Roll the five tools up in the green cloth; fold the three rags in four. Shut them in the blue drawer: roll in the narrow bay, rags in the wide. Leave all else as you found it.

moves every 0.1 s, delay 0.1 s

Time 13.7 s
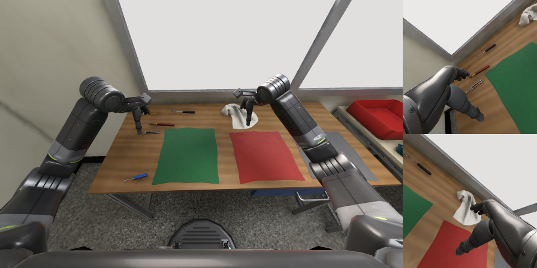C549 R555604368500600500500500600096t515488623i521606624m504606625r487607622l472604602e603590287 L441597350500600500500500400096t515512623i521394624m504394625r487393622l472396602e398593277 E500549

B532540500
B530537501
B527534501
B524531500
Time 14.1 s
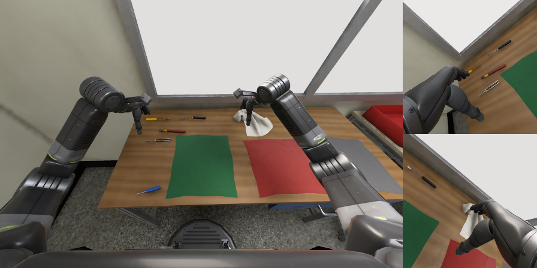C549 R555604368500600500500500600096t515488623i521606624m504606625r487607622l472604602e602590288 L442597350500600500500500400096t515512623i521394624m504394625r487393622l472396602e398593278 E500549

B521527500
B518522501
B515519501
B512515500
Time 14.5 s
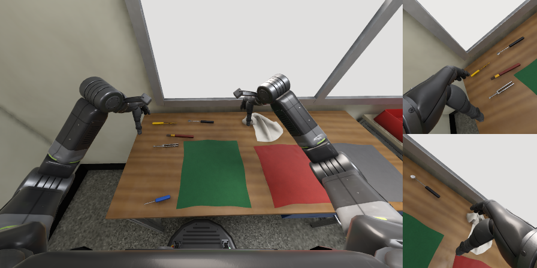C549 R555604368500600500500500600096t515488623i521606624m504606625r487607622l472604602e602590288 L442597350500600500500500400096t515512623i521394624m504394625r487393622l472396602e397593278 E500549

B508511500
B505507500
hold
hold
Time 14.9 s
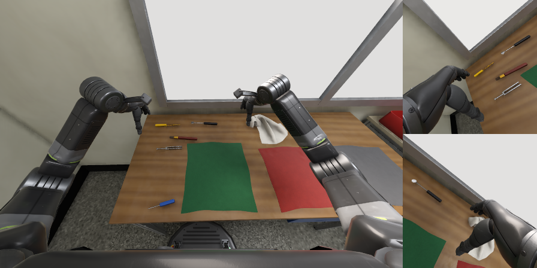C550 R555604368500600500500500600096t515488623i521606624m504606625r487607622l472604602e601590289 L442597350500600500500500400096t515512623i521394624m504394625r487393622l472396602e396593279 E500549

R501499499 L502499499m500501500r500501500
R497501502t500506501i500494501m500494500r500494500l500496502 L501502503t500494501i500506501m500506500r500506500l500504502
R491503505t500511501i500489501m500488500r500488500l500491504 L500505508t500489501i500511501m500512500r500512500l500509504
R486505509500501500500t500511501i500488501m500488500r500488500 L501508513t500488501i500512501m500512500r500512500
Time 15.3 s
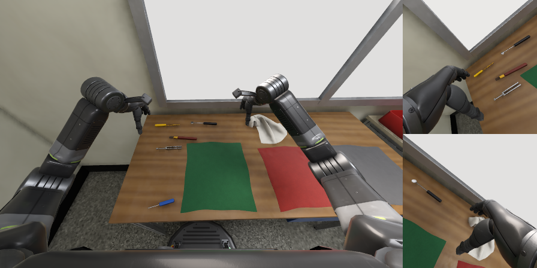C549 R554604369500600500500500600096t515491624i521601625m504603625r488603622l472602604e599590290 L441598351500600500500500400095t515508624i521399625m504398625r488397622l472398604e395593280 E500549

R482507511t500512500i500488500m500488500r500488500l500496502 L502510517t500487500i500512500m500512500r500512500
R478509514500501500500t500512500i500489500m500488500r500488500l501494503 L502514521t500488500i500511500m500512500r500512500l501505503
R475511516501502500500t500512500i500489500m500488500r500488500l501490503 L502516525t500488500i500511500m500512500r500512500l501510503
R473512517t500513500i500489500m500488500r500488500l500485502 L503518527501499500500t500488500i500511500m500512500r500512500l501515503
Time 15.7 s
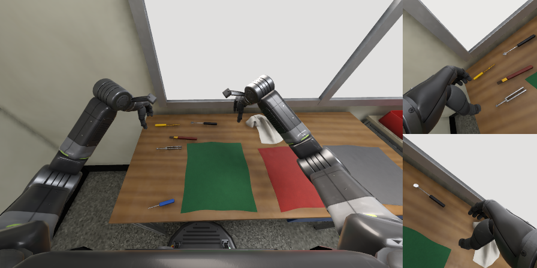C549 R544609376500600499502501600060t515509624i521584626m504585625r488585622l473591608e590591295 L442604361500600499500499400060t515491624i521416626m504416625r488416622l472409608e400594283 E500549

R473512517501501500500t500511500i500489500m500488500r500488500l500486501 L503517527t500489500i500511500m500512500r500512500l500515501
R472512517500502500500t500510500i500495500m500495500r500495500l500489500 L503517526t500491500i500505500m500505500r500505500l500512500
R472512517t500502500i500494500m500495500r500495500l500495500 L503517526t500498500i500506500m500505500r500505500l500503500
R473511517501501500500t500502500m500497500l500497500 L503517526t500498500l500503500
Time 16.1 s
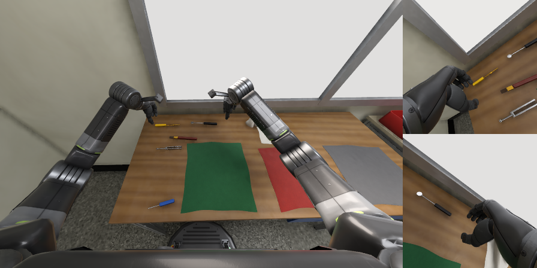C549 R534614383500600499504501600040t515520624i521575626m504575625r488575622l473576609e581591299 L443611371500600500501500400040t515480624i521425626m504426625r488425622l473425609e404595285 E500549

R474511517501502500500t500502500m500498500 L504517526500499500500t500498500m500502500
R473512517t501513498i500493499m500496499l500499500 L503517527t501488498i500507499m500504499
R473512517501501501500t500501500i500499500m500499500 L503517526t500499500i500501500m500501500
R474515516501502501500t500499500i500501500 L503518525t500501500i500499500
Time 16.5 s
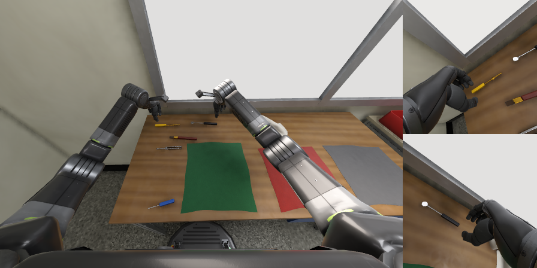C549 R522620390500600499506501600028t516527624i521568625m504571625r488572622l472574609e568589303 L444619383500600499502499400028t516474624i521432625m504430625r488428622l473426609e411594290 E500549

R477517515501502500500 L503520523
R482523511i500502500 L503523519i500498500m500499500
R489528507t500499500 L502527514501499501500
R496528502e490499500 L502525507
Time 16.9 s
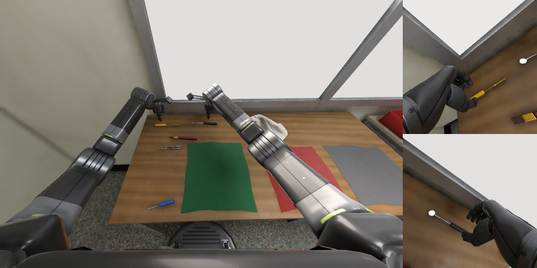C550 R513629396500600499508501600033t515523624i521571625m504571625r488572622l472574609e555585305 L446630393500600499502499400033t515477624i521429625m504429625r488428622l473426609e419593295 E500549

R500524499e498499500 L502521501
R502518499e499499501 L501516498501500500500
R501513499e497500499 L501512498
R501505499e498499500 L501505499
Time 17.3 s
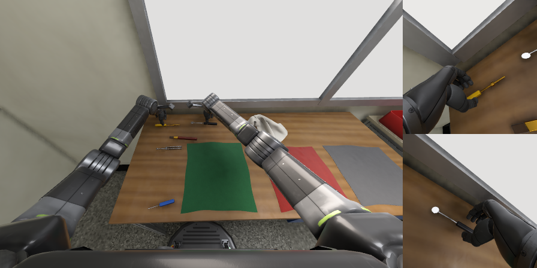C550 R512639397500600500508500600034t515522624i521571625m504571625r488572622l472574609e552585305 L446639394500600500502500400034t515477624i521429625m504429625r488428622l473426609e422595295 E500549

hold
hold
hold
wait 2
L500497498
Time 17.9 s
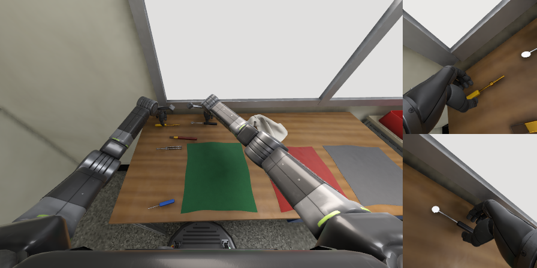C549 R512640397500600500508500600034t515522624i521571625m504571625r488572622l472574609e552585305 L446640394500600500502500400034t515477624i521429625m504429625r488428622l473426609e422596294 E500549

hold
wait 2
R500500498 L501499499
R500501499 L501501499
R500502499e499496502 L501502499
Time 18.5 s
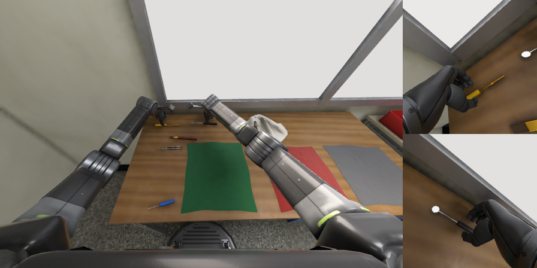C549 R512640397500600500508500600034t515522624i521571625m504571625r488572622l472574609e552585305 L446639394500600500502500400034t515477624i521429625m504429625r488428622l473426609e422596294 E500549

R500502499e500495502 L501503499
R502502499e499496501 L501503499
R501502499e499496500 L501503499
R500502498e498497501 L500503499
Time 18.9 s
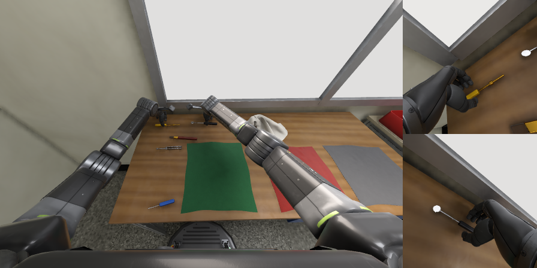C549 R512642397500600500508500600034t515522624i521571625m504571625r488572622l472574609e552584306 L446641394500600500502500400034t515477624i521429625m504429625r488428622l473426609e422597294 E500549

R501502498e498498501 L500503499
R501502499e498497501 L501502500
R501503499e498497501 L501503499
R500502498e498498501 L501502499
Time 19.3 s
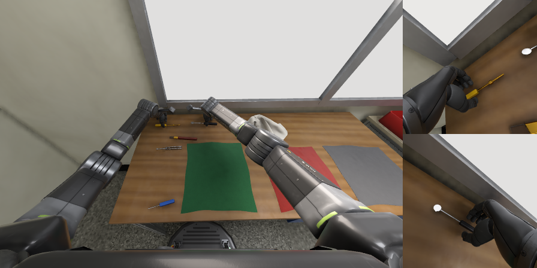C549 R511643397500600500508500600034t515522624i521571625m504571625r488572622l472574609e552583306 L446643394500600500502500400034t515477624i521429625m504429625r488428622l473426609e423597294 E500549

R500501498e497497501 L500502499
R500502499e497497501 L500503499
R500502499e497497501 L500503499
R500503498500501500500e496498500 L501503499
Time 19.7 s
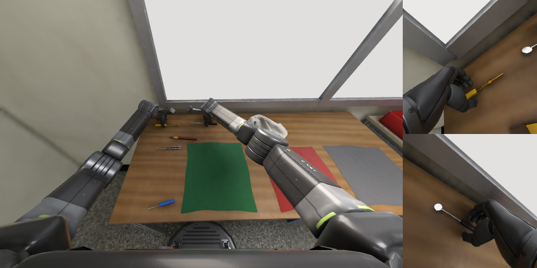C549 R511645397500600500508500600034t515522624i521571625m504571625r488572622l472574609e552582306 L445645394500600500502500400034t515477624i521429625m504429625r488428622l473426609e423597294 E500549

R501502498e497497501 L501502499501500499500
L501502499
R501500499 L500500499500500500500
R501499499 L501498499
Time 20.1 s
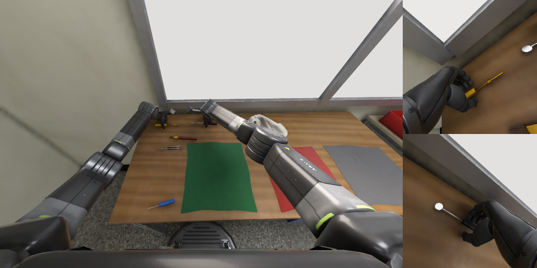C549 R511646397500600500509500600034t515522624i521571625m504571625r488572622l472574609e551581307 L446646394501600501502501400034t515477624i521429625m504429625r488428622l473426609e423598294 E500549

hold
hold
hold
L500499499
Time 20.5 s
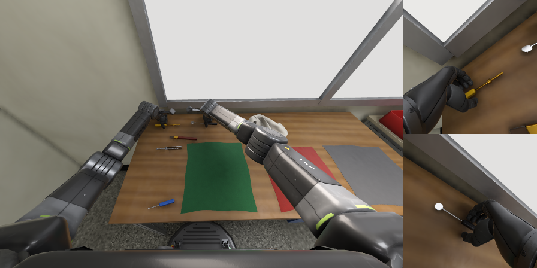C549 R511646397500600500509500600034t515522624i521571625m504571625r488572622l472574609e551581307 L446646394500600500502500400034t515477624i521429625m504429625r488428622l473426609e423597294 E500549

hold
Rt500504500i500495500m500495500r500495500l500495500 Lt500496500i500505500m500505500r500505500l500505500
R500499499
Rt500504500i500495500m500495500r500495500l500495500 Lt500496500i500505500m500505500r500505500l500505500
Rt500504500i500495500m500495500r500495500l500495500 Lt500496500i500505500m500505500r500505500l500505500
Ri500495500m500495500r500495500l500495500 Li500505500m500505500r500505500l500505500
